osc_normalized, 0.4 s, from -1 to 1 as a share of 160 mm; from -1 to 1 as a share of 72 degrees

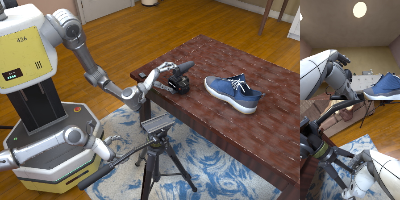R 486 216 462, -11 86 -50, 93 -10 -37, 74, tips 11 6 134, 25 96 136, 7 96 136, -11 96 131. L 392 583 617, 42 87 -25, 30 -39 -87, 104, tips 9 10 133, 25 -112 135, 6 -113 135, -12 -113 131. Camera 1073 -51 1331, -59 43 -68, 60 80 -2

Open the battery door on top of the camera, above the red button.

[0.000, 0.001, 0.000, 0.000, 0.000, 0.000, -0.43, 0.000, 0.000, 0.000, 0.000, 0.000, 0.000, 0.000, 0.000, 0.000, 0.000, 0.000, 0.000, 0.029, 0.013, 0.004, 0.023, 0.008, 0.016, -1.00, 0.000, 0.000, 0.000, 0.000, 0.000, 0.000, 0.000, 0.000, 0.000, 0.000, 0.000, 0.000]
